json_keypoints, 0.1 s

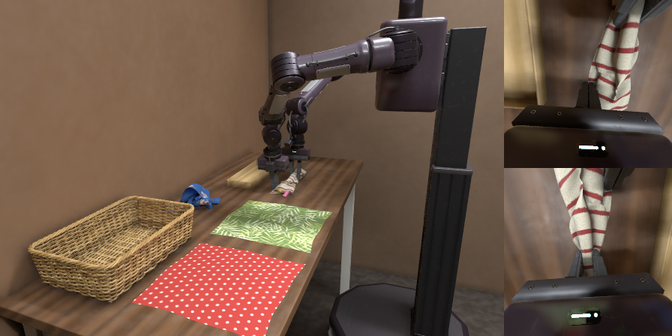R 440 -49 20, 0 14 -99, 100 0 0, 18. L 488 67 14, 0 -14 -99, -100 0 0, 0. Base. Camera 28 1334 489, 38 -88 -29, -92 -39 -3
{"right": {"points": [440.6, -65.1, 138.4, 421.6, -48.6, 19.6, 459.3, -48.8, 19.5]}, "left": {"points": [487.5, 83.6, 133.2, 477.4, 67.1, 14.3, 497.6, 67.1, 14.3]}, "base": [0.0, 0.0, 0.000]}

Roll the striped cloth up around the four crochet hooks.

{"right": {"points": [440.1, -65.3, 139.0, 421.7, -48.8, 20.1, 458.1, -48.9, 20.0]}, "left": {"points": [488.6, 83.6, 131.7, 475.9, 67.1, 12.8, 501.0, 67.1, 12.8]}, "base": [-0.1, 0.1, 0.000]}
